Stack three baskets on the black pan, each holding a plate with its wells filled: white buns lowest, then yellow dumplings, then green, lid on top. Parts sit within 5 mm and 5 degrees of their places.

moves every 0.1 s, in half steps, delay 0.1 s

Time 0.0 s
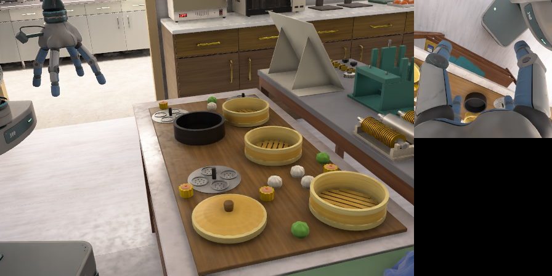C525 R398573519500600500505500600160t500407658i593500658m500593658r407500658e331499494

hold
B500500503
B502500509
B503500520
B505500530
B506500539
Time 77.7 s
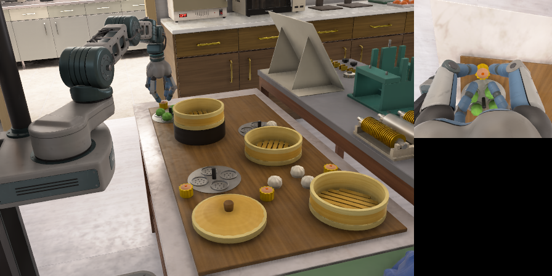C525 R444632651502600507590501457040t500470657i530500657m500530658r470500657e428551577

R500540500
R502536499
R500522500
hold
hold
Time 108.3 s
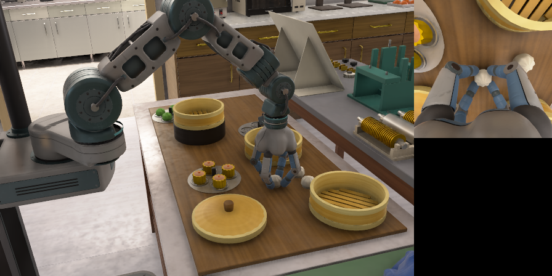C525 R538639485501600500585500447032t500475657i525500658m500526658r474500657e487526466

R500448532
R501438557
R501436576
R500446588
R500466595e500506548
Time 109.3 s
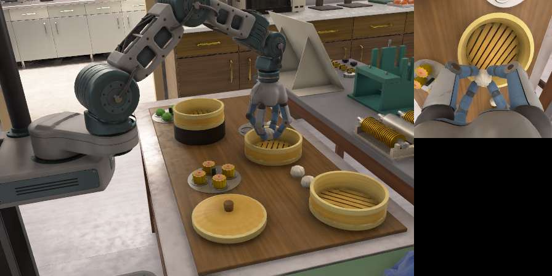C525 R538621525500600500585500447031t500475657i525500657m500525657r474500657e485523486

R502500606
R502500606500500500500
R502500606
R502506603e508546574
R501518597
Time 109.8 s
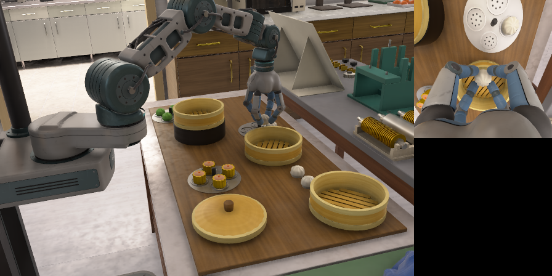C525 R539621553500600500585500447031t500475657i525500657m500525657r474500657e488531506

R501534576
R500552551
R502560527
R502558511
R500546504
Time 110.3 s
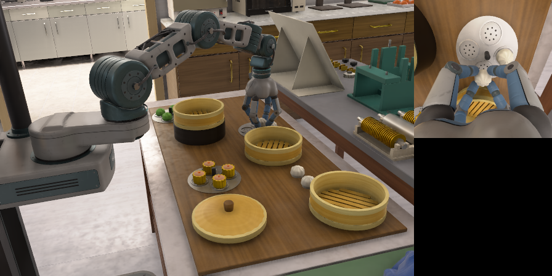C525 R539633568500600500585500447031t500475657i525500657m500525657r474500657e490543521

R500534500
R499520498
hold
hold
hold
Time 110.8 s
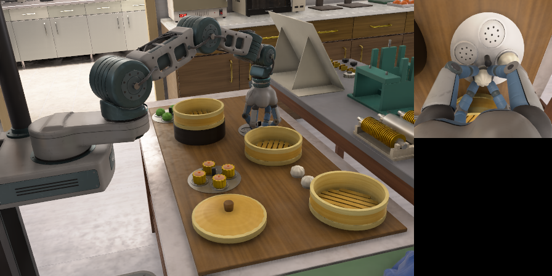C525 R539639569500600500585500447031t500475657i525500657m500525657r474500657e491547522

Rt500503499i495500498m500495498r505500498
Rt500501499i498500499m500498499r502500499
Rt500499500i501500500m500501500r499500500
Rt500497500i503500500m500503500r497500500
Rt500497500m500503500r497500500
hold
R500496500t500498500i501500500r499500500
R500478500i501500500m500501500
R501456497
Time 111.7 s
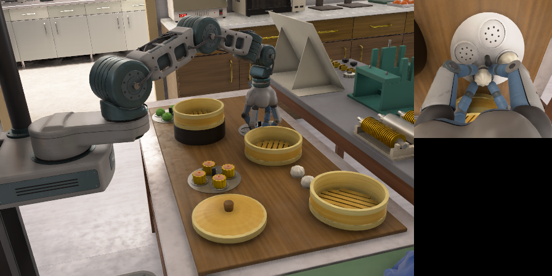C525 R539639569500600500585500447038t500471657i529500657m500529657r471500657e490547522

R504434486m500501500
R508424470e495458468
R516440440e500460449
R521466413498496501500e504470435
R526488397
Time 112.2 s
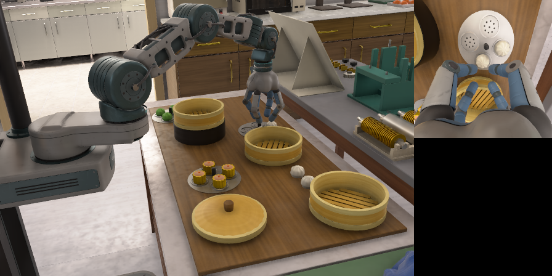C525 R540624562501600500585500447040t500471657i529500657m500530657r471500657e489537515

R525496393501496502500
R524500391501494502500
R526500390500494500500
R526500390
R527498392500496500500
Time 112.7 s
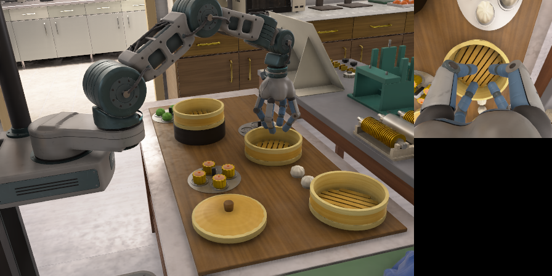C525 R547622534500600500587500451040t500471657i529500657m500530657r471500657e491531496

R526500390498496501500
R527502392498496501500
R524516398500496500500e510506441
R522530411500496500500e512518449
R512544445
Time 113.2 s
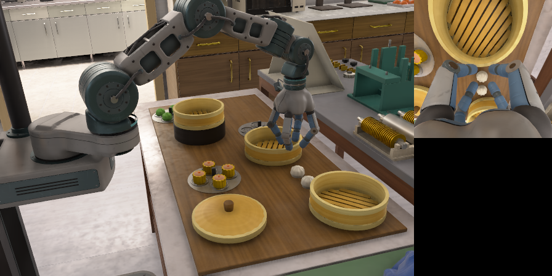C525 R554623505500600500589500454040t500471657i529500657m500530657r471500657e493529479

R506548478
R501532495
hold
R500500500
hold
